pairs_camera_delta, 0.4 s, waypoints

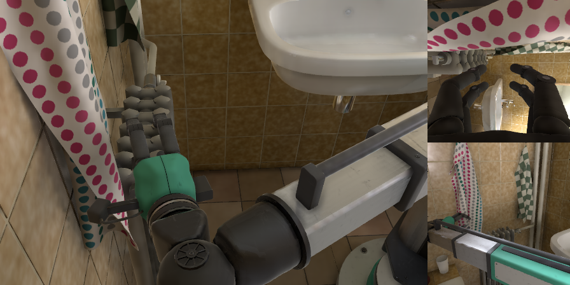R -93 2 585, -31 -51 80, -1 -84 -54, 40, tips 18 -28 146, 18 28 146, -18 28 146, -18 -28 147. Camera 1347, 0 -73 -68

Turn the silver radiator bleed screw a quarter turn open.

position x=+0 y=+76 z=+71 rotation rx=+1.0 ry=-0.2 rz=+0.2 grip=-1 thumb thumb_x=+0 thumb_y=+0 thumb_z=+1 index index_x=+0 index_y=+0 index_z=+0 middle middle_x=+0 middle_y=+0 middle_z=+0 ring ring_x=+0 ring_y=+0 ring_z=+0
